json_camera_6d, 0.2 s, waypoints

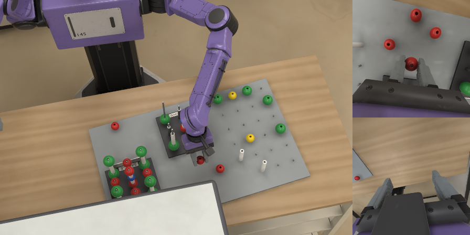R -604 32 1656, 4 47 88, -99 13 -2, 94. L 81 143 1803, 12 69 72, -96 27 -10, 29. Base. Camera 2542, -4 -47 -88
{"right": {"position": [-0.604, 0.032, 1.656], "rotation": [0.124, 0.876, -0.466, -0.991, 0.128, -0.022], "gripper": 0.094}, "left": {"position": [0.081, 0.143, 1.803], "rotation": [0.268, 0.674, -0.689, -0.956, 0.274, -0.103], "gripper": 0.029}, "base": [0.000, 0.000, 0.000]}

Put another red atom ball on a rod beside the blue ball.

{"right": {"position": [-0.604, 0.032, 1.656], "rotation": [0.123, 0.875, -0.467, -0.992, 0.128, -0.022], "gripper": 0.094}, "left": {"position": [0.060, 0.080, 1.781], "rotation": [0.269, 0.677, -0.685, -0.956, 0.276, -0.102], "gripper": 0.021}, "base": [0.000, 0.000, 0.000]}
